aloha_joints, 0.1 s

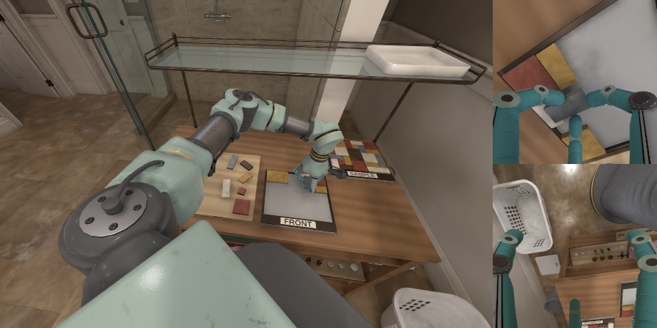R joints 91 59 -77 131 -124 125 119, 367 -265 235, 0 0 -100, 0 100 0, 142, tips 0 -82 147, 71 41 147, -71 41 147. L joints 85 34 -105 80 -116 84 -118, 562 224 44, 0 0 -100, -77 -63 0, 31, tips 0 24 132, 21 -11 132, -21 -11 133. Torso joints 326. Base. Head 47 46. Camera 81 59 622, 47 51 -72, 73 -68 0
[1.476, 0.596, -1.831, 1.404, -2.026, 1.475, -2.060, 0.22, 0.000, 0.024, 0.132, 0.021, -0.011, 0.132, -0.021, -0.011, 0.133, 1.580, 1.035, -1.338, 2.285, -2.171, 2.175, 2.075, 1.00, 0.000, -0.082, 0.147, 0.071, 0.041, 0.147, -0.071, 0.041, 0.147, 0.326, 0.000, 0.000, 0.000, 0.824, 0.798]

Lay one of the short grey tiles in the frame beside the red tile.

[1.473, 0.592, -1.833, 1.398, -2.026, 1.476, -2.063, 0.12, 0.000, 0.022, 0.131, 0.016, -0.010, 0.130, -0.016, -0.009, 0.130, 1.580, 1.035, -1.338, 2.285, -2.171, 2.175, 2.075, 1.00, 0.000, -0.082, 0.147, 0.071, 0.041, 0.147, -0.071, 0.041, 0.147, 0.326, 0.000, 0.000, 0.000, 0.823, 0.798]
